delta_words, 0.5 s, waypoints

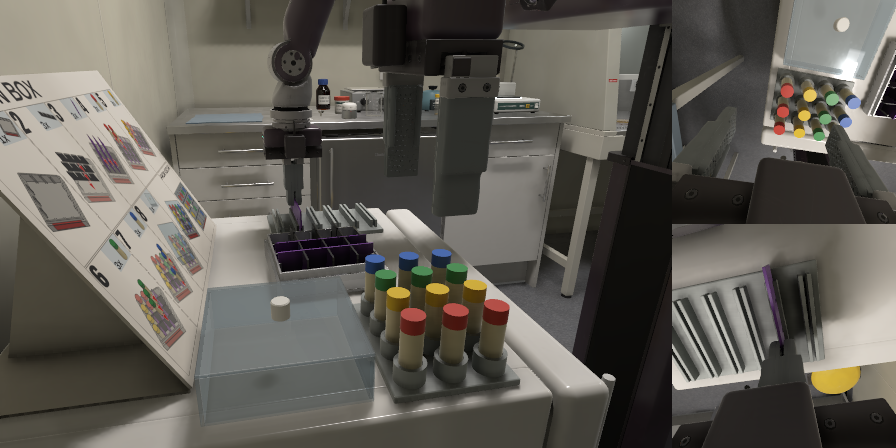R -75 224 752, 0 100 0, -98 0 -22, 2. L 66 80 322, 0 100 0, -20 0 98, 94. Base. Camera 276, 0 34 94, 100 0 0

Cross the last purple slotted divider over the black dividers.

R up 17 tipaway 0 close 2 L right 0 B500500500
